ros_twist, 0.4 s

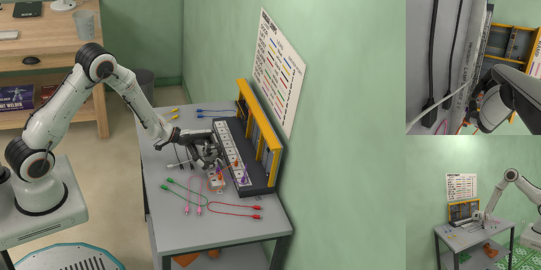R 706 -49 842, 26 -84 -47, 96 28 4, 0, tips 24 52 154, 26 79 157, 9 64 89, -15 61 79, -32 60 72. Base. Camera 66 -1074 2033, 37 66 -65, 89 -45 4

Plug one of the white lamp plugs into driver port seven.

twist: {linear: {x: -0.001, y: -0.001, z: -0.007}, angular: {x: 0.02, y: -0.08, z: 0.00}}
gripper: {position: 0.000}
thumb: {thumb_x: 0.000, thumb_y: 0.000, thumb_z: 0.000}
index: {index_x: 0.000, index_y: 0.000, index_z: 0.000}
middle: {middle_x: 0.000, middle_y: 0.000, middle_z: 0.000}
ring: {ring_x: 0.000, ring_y: 0.000, ring_z: 0.000}
little: {little_x: 0.000, little_y: 0.000, little_z: 0.000}
cmd_vel: {linear: {x: 0.000, y: 0.000}, angular: {z: 0.000}}
